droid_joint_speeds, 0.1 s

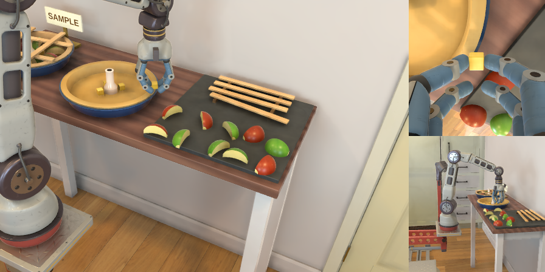R joints 19 3 109 0 67 36, 723 -143 83, 1 -1 -100, 58 -82 1, 15, tips 19 -15 147, 18 15 146, -18 13 146, -18 -13 146. Torso joints 199. Base. Camera -177 -669 683, 75 30 -60, 42 -91 7

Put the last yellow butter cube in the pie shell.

[-0.42, -0.24, 0.26, 0.02, 0.00, -0.27, 1.00, 0.000, 0.000, 0.000, 0.000, 0.000, 0.000, 0.000, 0.000, 0.000, 0.000, 0.000, 0.000, 0.000, 0.000, 0.000, 0.00]
